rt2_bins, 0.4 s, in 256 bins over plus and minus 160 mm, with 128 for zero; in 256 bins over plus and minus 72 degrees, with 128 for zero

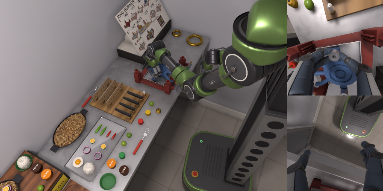R 215 -283 867, 1 0 -100, -35 94 -1, 126, tips 0 -74 145, 12 73 147, -12 73 146. L 508 -157 934, -13 8 -99, 86 -48 -15, 17, tips 0 17 145, 12 -16 146, -12 -17 146. Base. Camera 180 736 2011, 25 -54 -80, -95 -31 -9

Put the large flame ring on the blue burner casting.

0 128 128 128 128 128 128 0 128 128 128 128 128 128 128 128 128 128 129 128 128 128 135 219 128 148 137 128 114 133 128 113 133 128 128 128
